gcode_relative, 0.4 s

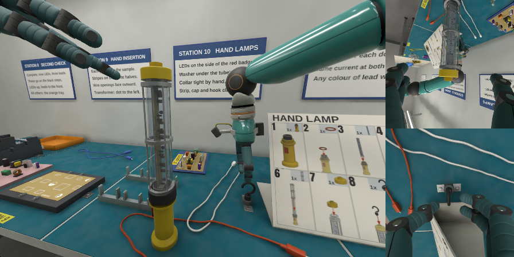R 541 -149 92, -4 -12 -99, 97 -25 -1, 32, tips 0 -25 146, 12 24 147, -12 24 147. L 416 129 335, 28 -82 -50, 95 32 -1, 126, tips 0 76 145, 12 -74 147, -12 -74 147. Base. Camera 201 -1 283, 98 -1 -20, -1 -100 0

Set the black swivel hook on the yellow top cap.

T1 G91 G1 X-3.5 Y-7.3 Z-45.8 A0.0 B0.0 C0.5 S32.4
